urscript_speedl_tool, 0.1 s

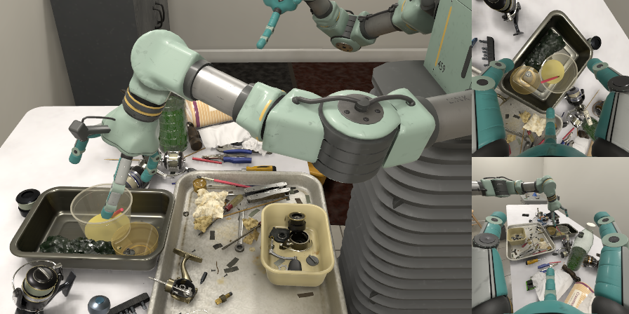R 62 316 992, -43 7 -90, -81 41 42, 142, tips 0 -82 147, 71 41 147, -71 41 147. L -211 471 587, -45 89 -1, -84 -42 36, 126, tips 0 71 146, 61 -35 147, -61 -35 147. Camera 625, 0 59 81, 100 0 0

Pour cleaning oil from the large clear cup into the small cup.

speedl(in_tool([0.000, 0.000, 0.000, 0.00, 0.00, 0.00]), a=5) # right
rq_move(0) # right
set_thumb([0.000, 0.000, 0.000]) # right
set_index([0.000, 0.000, 0.000]) # right
set_middle([0.000, 0.000, 0.000]) # right
speedl(in_tool([-0.024, 0.034, 0.006, -0.10, 0.03, 0.56]), a=5) # left
rq_move(29) # left
set_thumb([0.000, 0.000, 0.000]) # left
set_index([0.000, 0.000, 0.000]) # left
set_middle([0.000, 0.000, 0.000]) # left
